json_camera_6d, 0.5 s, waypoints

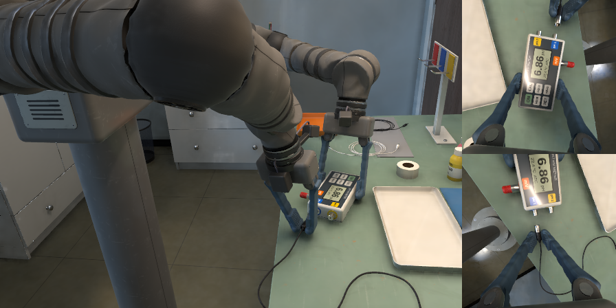R 141 135 742, 30 82 49, 83 3 -56, 11. L 241 74 853, -9 98 16, -85 -16 50, 74. Camera 489, -9 -89 -44
{"right": {"position": [0.141, 0.135, 0.742], "rotation": [0.478, -0.572, 0.667, 0.826, 0.033, -0.563], "gripper": 0.011}, "left": {"position": [0.241, 0.074, 0.853], "rotation": [-0.521, 0.089, -0.849, -0.848, -0.163, 0.504], "gripper": 0.074}}

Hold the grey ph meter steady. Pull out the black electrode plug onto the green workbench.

{"right": {"position": [0.140, 0.139, 0.734], "rotation": [0.478, -0.571, 0.668, 0.826, 0.033, -0.563], "gripper": 0.000}, "left": {"position": [0.241, 0.074, 0.853], "rotation": [-0.522, 0.090, -0.848, -0.848, -0.160, 0.505], "gripper": 0.063}}
